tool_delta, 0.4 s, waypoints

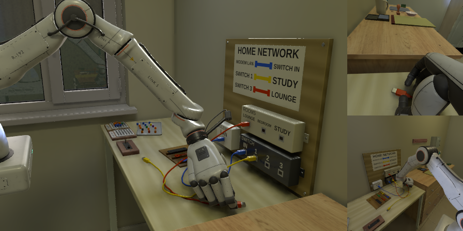R 166 448 729, 44 90 -3, -6 0 -100, 13, tips 24 42 154, 25 92 156, 9 62 105, -14 57 94, -30 55 84. Base. Camera 462, 0 26 97, 100 0 0

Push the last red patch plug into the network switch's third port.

R497500517501501499499t499501500i500499500m499500500r500500500l500500500 B500500500
